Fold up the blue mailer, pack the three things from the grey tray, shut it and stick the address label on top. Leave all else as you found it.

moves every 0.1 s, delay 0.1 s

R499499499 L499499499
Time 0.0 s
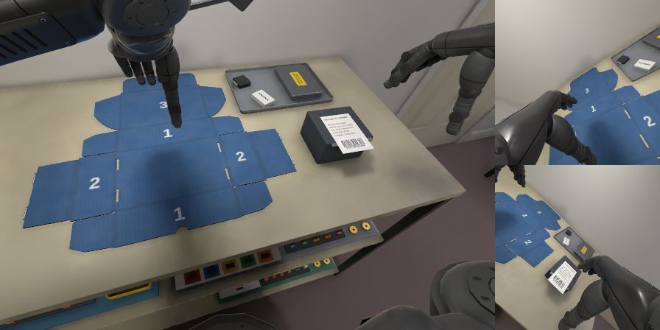C553 R565558327500600500457500590096t515488623i521606624m504606625r487607622l472604602e617516239 L466567333500600500544500410096t515512623i521394624m504394625r487393622l472396602e408532271 E474544

R500495498e505504502 L500495499e502505502
R500488498501500500500e511506506 L500487498501500500500e505509503
R500478498e515502509 L501478497e508509503
R500473498e514496512 L500472498e511506502
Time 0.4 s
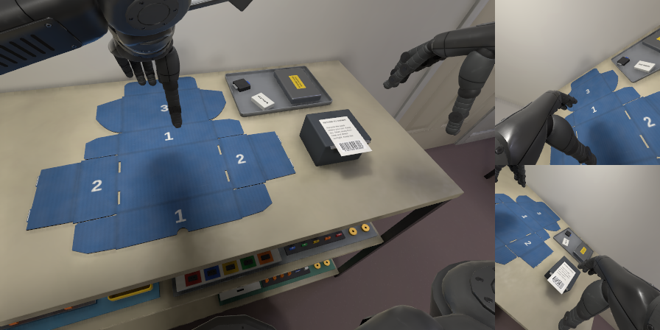C552 R565558328500600501456499590096t515488623i521606624m504606625r487607622l472604602e619520241 L465567334500600501544501410096t515512623i521394624m504394625r487393622l472396602e408537273 E474544

R500472498e511491512 L499472499e513504501
R499474500e509488512 L499475500e513503501
R498480501e507487510 L498482500e513504500
R497488501499500500500e507487508 L498490501e513508499
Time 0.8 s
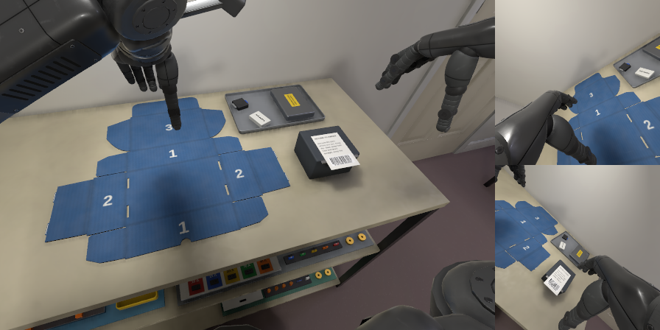C549 R562558334499600501456499590096t515488623i521606624m504606625r487607622l472604602e621528254 L462567340500600501544501410096t515512623i521394624m504394625r487393622l472396602e410551279 E474544

R498495501e504494506 L498497501499500500500e511513501
L499500500e508510502
hold
hold
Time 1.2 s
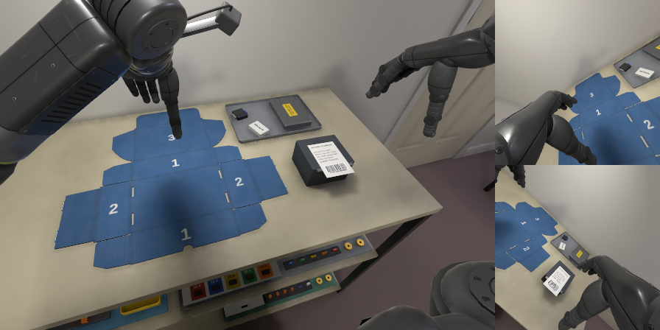C548 R560561336499600500456500590096t515488623i521606624m504606625r487607622l472604602e621530257 L461571342500600499544499410096t515512623i521394624m504394625r487393622l472396602e412558281 E474544

L499498499
hold
R499499499t500498499i500503498m500501499
Rt500491496i500511495m500507497r500504498l500501499
Rt500483491i500517491m500513492r500509495l499507495
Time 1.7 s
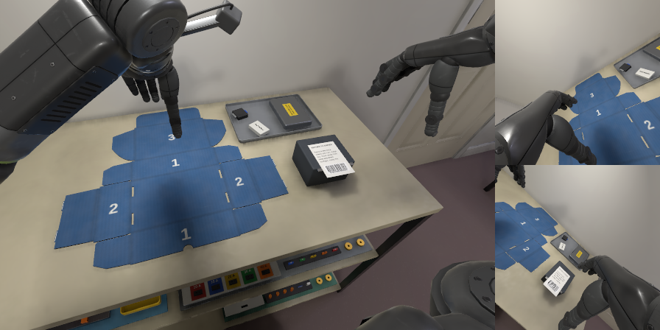C548 R560561336499600500456500590096t515485622i521607624m504608624r487608621l472604602e621530257 L461570342500600500544500410096t515512623i521394624m504394625r487393622l472396602e412558281 E474544

Rt500481486i500521485m500520486r500519488l499511492
Rt500484488i500516488m500514489r500519486l498519484
Rt499492492i500510490m500511491l499514487
Rt500496496i500504495r500507494l499508492
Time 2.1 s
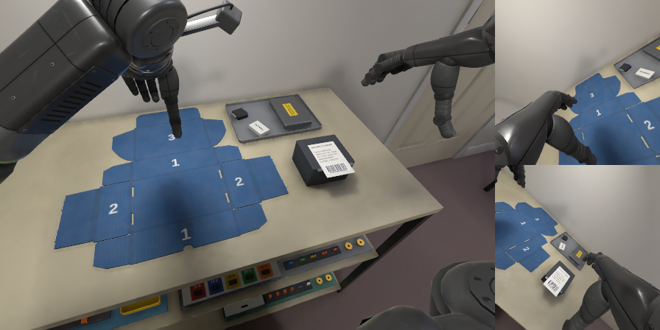C548 R560561336499600500456500590096t515465608i521628609m504627611r487628607l471620589e621530257 L461570342500600500544500410096t515512623i521394624m504394625r487393622l472396602e412558281 E474544

Rt499499498r500503497l499504495
R498500499t500499499l499503496
R487513504500501499500
R472530511500502499500t501500500
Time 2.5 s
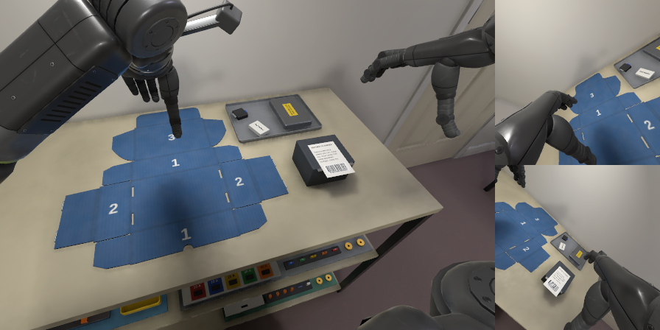C548 R560561336499600500457500590096t514464606i521629607m504630608r487631604l470623586e621530257 L461570342500600500544500410096t515512623i521394624m504394625r487393622l472396602e412558281 E474544

R462541515500503500500
R459544516500503500500
R460543516501503500500
R460544515501503500500e491547562
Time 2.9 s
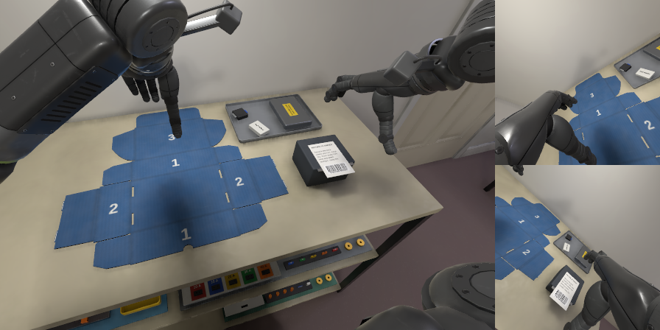C548 R544580343501600500460501592096t515464606i521629607m504630608r487631604l470623586e619534277 L461570342500600500544500410096t515512623i521394624m504394625r487393622l472396602e412558281 E474544

R463540514501503500500
R466538513501504500500
R467537513501504500500e471583544
R464539514500503500500
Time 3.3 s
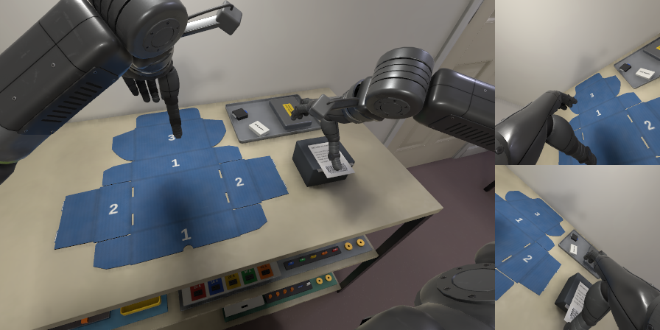C548 R530597349500600500466500594096t515464606i521629607m504630608r487631604l470623586e611565299 L461571342500600500544500410096t515512623i521394624m504394625r487393622l472396602e412558281 E474544

R461540514501502500500
R460543514501503500500
R464543513501503500500
R473541509
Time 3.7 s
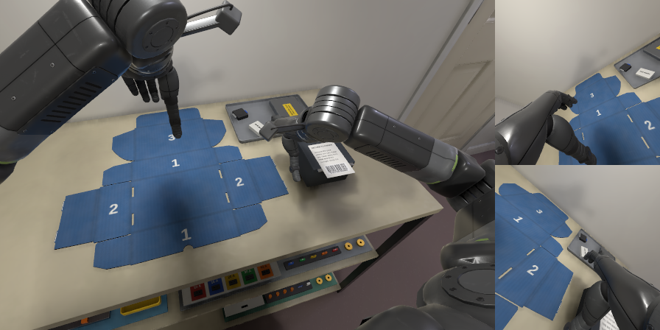C548 R515614355500600500469500595096t515464606i521629607m504630608r487631604l470623586e595587309 L461571342500600500544500410096t515512623i521394624m504394625r487393622l472396602e412558281 E474544

R484539505501501500500
R493536502
R498528500
R499515499500500500500
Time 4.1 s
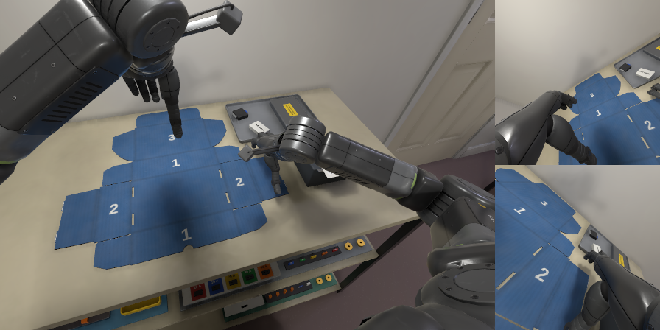C548 R511629357500600500470500595096t515464606i521629607m504630608r487631604l470623586e592595307 L461571342500600500544500410096t515512623i521394624m504394625r487393622l472396602e412558281 E474544

hold
hold
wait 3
R500497498
R500496498
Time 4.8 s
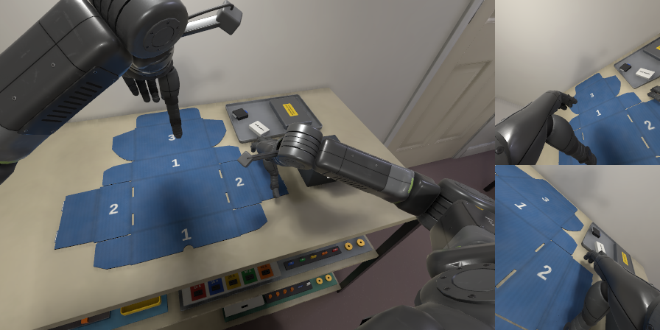C548 R511630357500600500470500595096t515464606i521629607m504630608r487631604l470623586e592595307 L461571342500600500544500410096t515512623i521394624m504394625r487393622l472396602e412558281 E474544

hold
hold
hold
R501504499
R501509499
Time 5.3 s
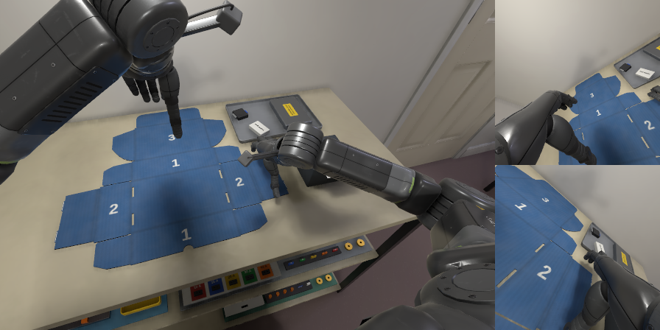C548 R511630357500600500470500595096t515464606i521629607m504630608r487631604l470623586e592595307 L461571342500600500544500410096t515512623i521394624m504394625r487393622l472396602e412558281 E474544

R501512498
R500509498
R500505499
hold
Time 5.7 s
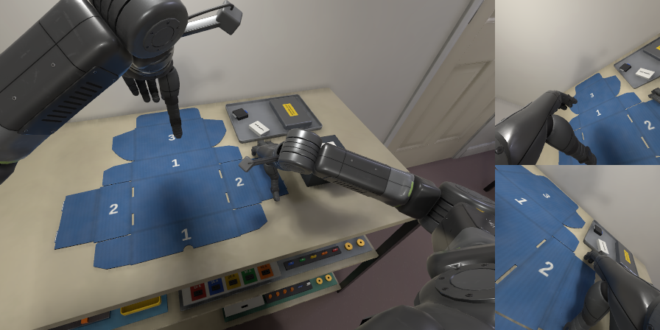C548 R511634357500600500470500595096t515464606i521629607m504630608r487631604l470623586e592596306 L461571342500600500544500410096t515512623i521394624m504394625r487393622l472396602e412558281 E474544

hold
hold
Rt500505505i500495505m500495505r500495505l501496505
hold
R499498498i500494505m500494505r500495504
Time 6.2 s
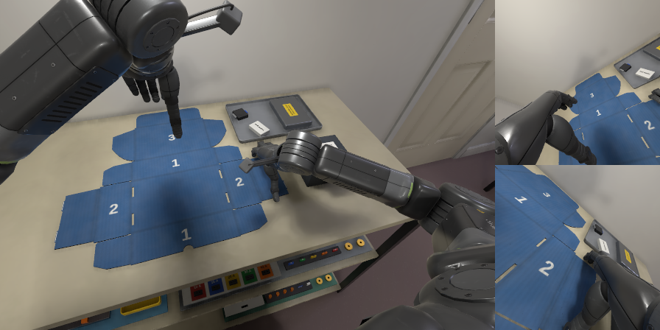C548 R511634357500600500470500595096t515467610i521626611m504629611r487627608l471620590e592596306 L461571342500600500544500410096t515512623i521394624m504394625r487393622l472396602e412558281 E474544

Rt500503503i500496503m500493504r500495503
hold
Rm500497501r500497503l500499500
Rt500502501i500497502r500495504l501497503
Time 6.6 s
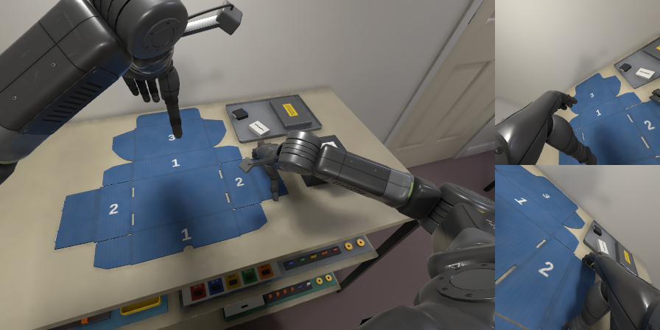C548 R511634357500600501470499595096t515468612i521624613m504626613r487623611l471618592e592596306 L461571342500600500544500410096t515512623i521394624m504394625r487393622l472396602e412558281 E474544

Rt500504501i500496502m500497501
Rr500498501
R500500498t500505503i500495503m500496502l500499501
R498500496
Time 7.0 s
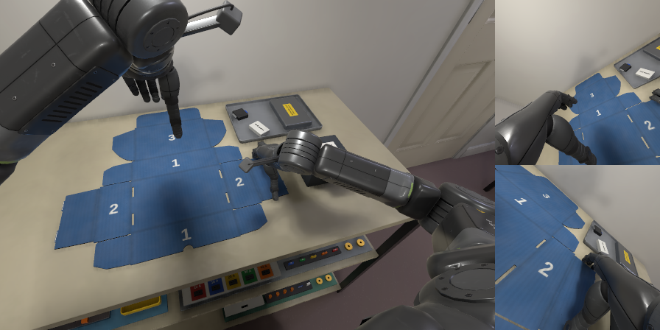C548 R511634357500600501470499595096t515469611i521623613m504625613r487621613l472615594e592596306 L461571342500600500544500410096t515512623i521394624m504394625r487393622l472396602e412558281 E474544

R495500492499498499500
R490501486499496500500
R485502481499493500500i501494503l500499501
R482502478499492500500t500503502m501497502l500498501
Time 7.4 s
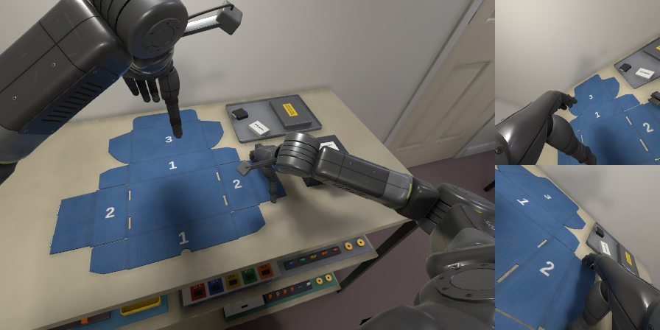C548 R508633353500600501466499594096t515472614i520623614m503624614r487621613l472614595e591597306 L461571342500600500544500410096t515512623i521394624m504394625r487393622l472396602e412558281 E474544

R480502476499491500500t500504502i501493504m501495503l500498502
R482503478499492499500t500502502m501496503
R485503481499493499500t500502501i501495503
R490501486t500501500
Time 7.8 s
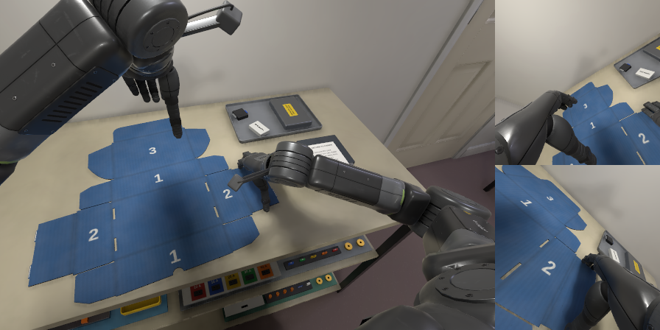C548 R501633346500600502457499590096t515472614i520621615m503623615r487620613l472612597e588600307 L461571342500600500544500410096t515512623i521394624m504394625r487393622l472396602e412558281 E474544

R494498492i501496502
R497485496t500499499m501497501e499493507
R499466497t500499500i501497502m501497502l500499501
R499451499t501498499i500504498m500501499r500503498l499507494
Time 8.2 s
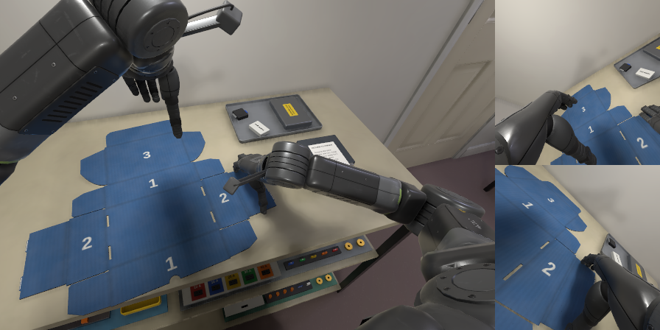C548 R500627344500600500456500590096t515473614i521618617m504620616r487620613l472612597e587598309 L461571342500600500544500410096t515512623i521394624m504394625r487393622l472396602e412558281 E474544

R499446499500499500500i500504497
R499457499
R500476498m500501499
hold
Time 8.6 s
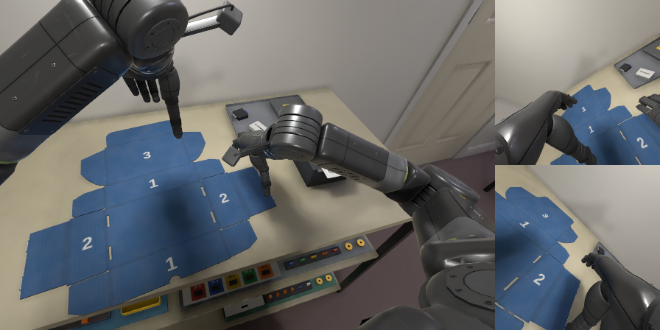C548 R500611344500600501455500589096t515471613i521621614m504622615r487623611l471618591e584593314 L461571342500600500544500410096t515512623i521394624m504394625r487393622l472396602e413558281 E474544

hold
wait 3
R499500499
hold
R499500499
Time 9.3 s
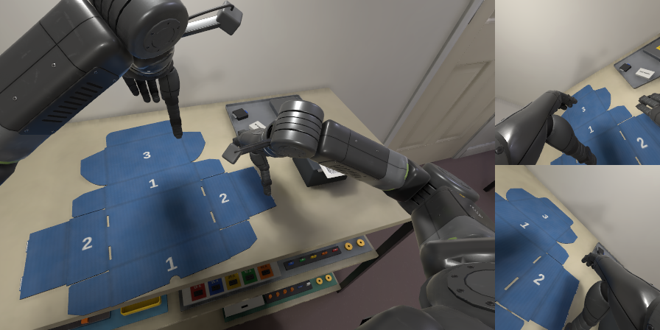C548 R500611344500600500455500589096t515471613i521621614m504622615r487623611l471618591e584593314 L461571342500600500544500410096t515512623i521394624m504394625r487393622l472396602e412558281 E474544

R499499499
hold
hold
R501520502500503500500t500495496i500506495m500506495r500506495l499505495
R502540504500506500500t500493493i500508493m500508493r500508493
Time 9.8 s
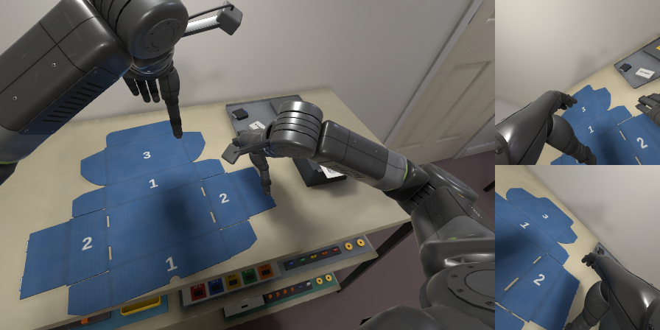C548 R500614344500600500456500590096t515470613i521623613m504624614r487624610l471619590e584594314 L461571342500600500544500410096t515512623i521394624m504394625r487393622l472396602e412558281 E474544

R502548503t500494494l499505495
R500539500l499504495
R500523499t500499499
hold
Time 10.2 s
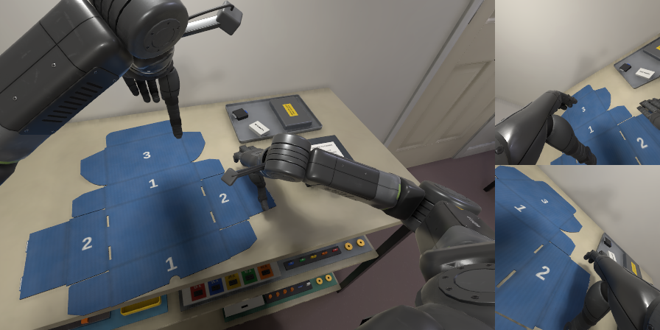C548 R501630345500600500460500591096t515464607i521629607m504630608r487631604l469625584e586600308 L461571342500600500544500410096t515512623i521394624m504394625r487393622l472396602e412558281 E474544

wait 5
R500498499
hold
R499498499
hold
hold
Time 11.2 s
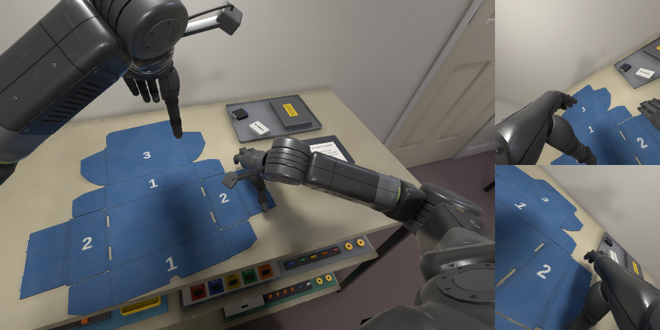C548 R501630345500600500460500591096t515464606i521629607m504630608r487631604l469625583e586600308 L461571342500600500544500410096t515512623i521394624m504394625r487393622l472396602e412558281 E474544

R500504499
R500509499
R500512499
R500510499
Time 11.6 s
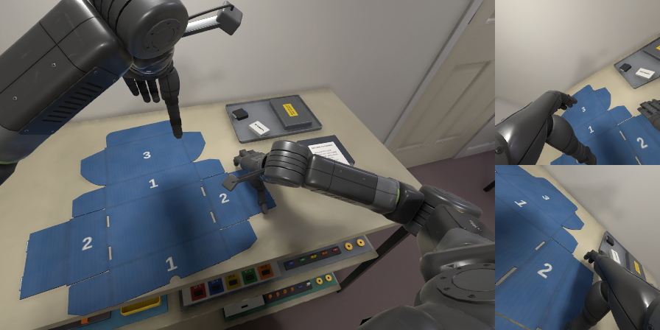C548 R501633346500600500460500591096t515464606i521629607m504630608r487631604l469625583e587600307 L461571342500600500544500410096t515512623i521394624m504394625r487393622l472396602e412558281 E474544

hold
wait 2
Rt500502503i500498503m500497503r500497503l501498503
Rt500504505i500495505m500495505r500495504l501496505
Rt500504504r500495504
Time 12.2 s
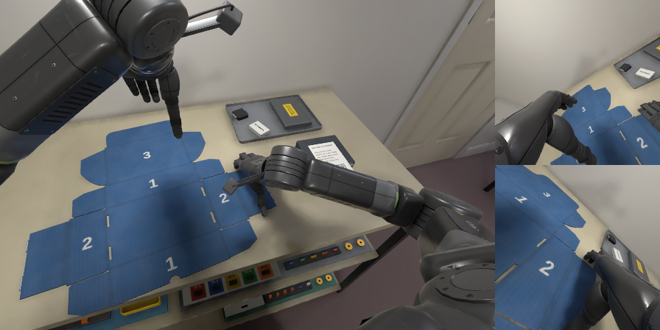C548 R501635346500600500460500591096t515465608i521629608m504629609r487629606l470624585e587601307 L461571342500600500544500410096t515512623i521394624m504394625r487393622l472396602e412558281 E474544

Rt500504503i500494504m500494504r500495504l501496505
Rt500504503m500494504
hold
Rt500501500i500499501m500498501r500496503l501497503
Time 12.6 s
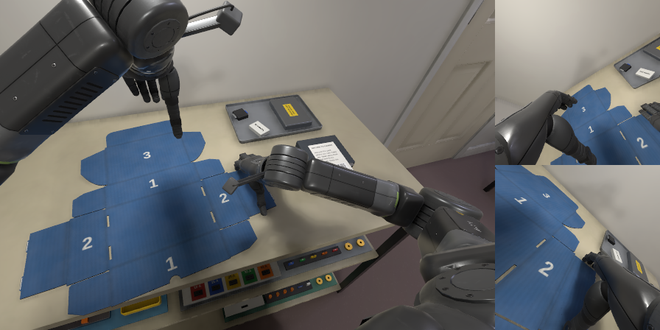C548 R501634346500600501460499591096t515468611i521623612m504627612r487624610l471619590e587601307 L461571342500600500544500410096t515512623i521394624m504394625r487393622l472396602e412558281 E474544

Rt500504501i500497501m500497500r500496503
hold
Rt500505503i500496502m500496501r500499500l500498502
R500500497r500499500
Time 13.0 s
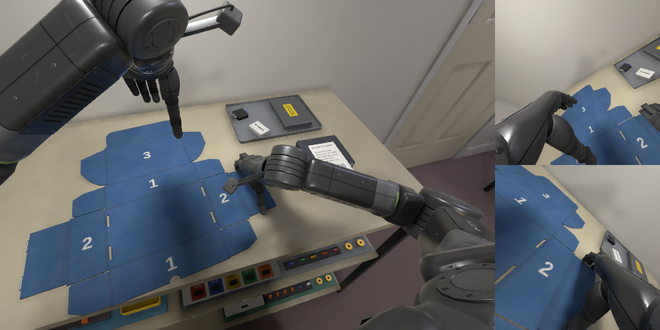C548 R501634346500600501460499591096t515469610i521623612m504626612r487621612l472616593e587601307 L461571342500600500544500410096t515512623i521394624m504394625r487393622l472396602e412558281 E474544

R501500493499499499500m500498502
R503500489499497500500t500503502r500499500
R504501486499496500500
R504501485499496500500m500498501r500501500e509494497
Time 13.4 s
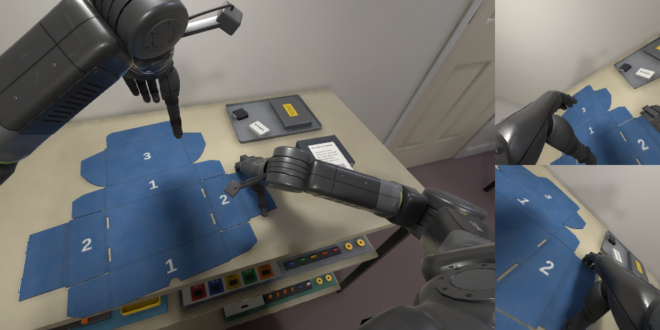C548 R502634343500600501457499590096t515471612i521623612m504625613r487621612l472615594e589600306 L461571342500600500544500410096t515512623i521394624m504394625r487393622l472396602e412558281 E474544

R502498489e506494500
R500491494
R499474498500499499500r500499500
R500457499t500501501r500499500l500504496
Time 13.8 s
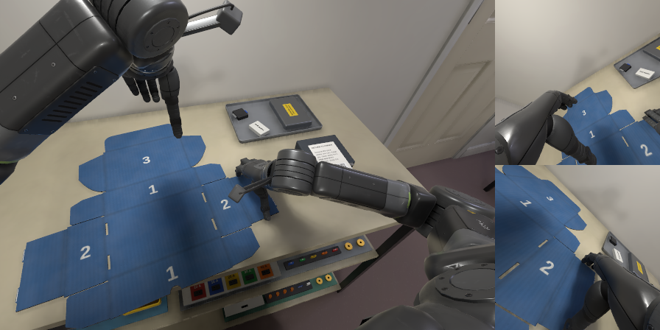C548 R502630340500600500455500589096t515472613i521620614m504623614r487622612l472615594e590597307 L461571342500600500544500410096t515512623i521394624m504394625r487393622l472396602e412558281 E474544

R500447499t500502502i500499501m500499500
R500449499t500497499i500502499m500499501r500502499l500503497
R499466498t500497498m501500500
Rt500501500i500499500m500499501
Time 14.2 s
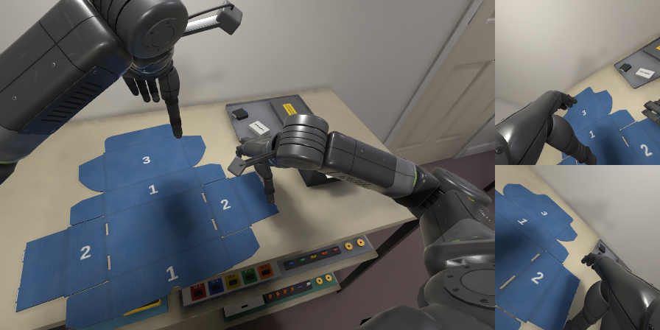C548 R502611340500600501455500589096t515471613i521621614m504623614r487623611l472618591e587592313 L461571342500600500544500410096t515512623i521394624m504394625r487393622l472396602e412558281 E474544

Rt500499500i500501500m500501500
Rt500503502i500500501m500499500
Rt500505503i500498501m500499500
Rt500508504i500496502m500498501
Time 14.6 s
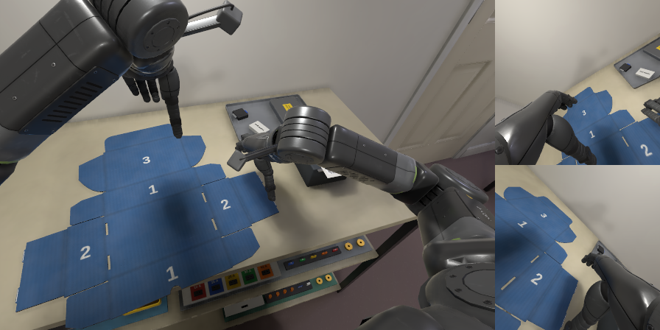C548 R502611340501600500455500589096t515474615i521620615m504622614r487623611l472618591e586592313 L461571342500600500544500410096t515512623i521394624m504394625r487393622l472396602e412558281 E474544

Rt500498499i500501499m500501501
hold
Rm500501500
hold
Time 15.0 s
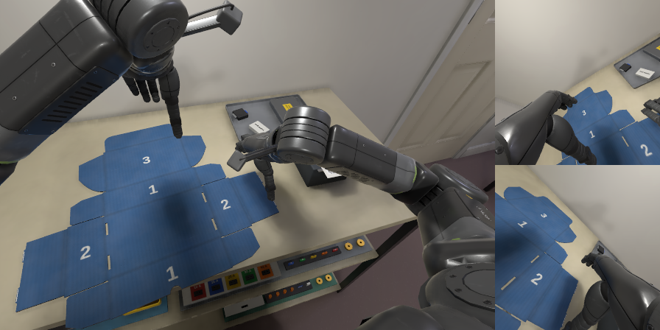C548 R502611340501600500455500589096t515473614i521621614m504623615r487623611l472618591e586592313 L461571342500600500544500410096t515512623i521394624m504394625r487393622l472396602e412558281 E474544

Rt500499499i500501500
R500499499
R500500500500500501500
hold
R500499499
hold
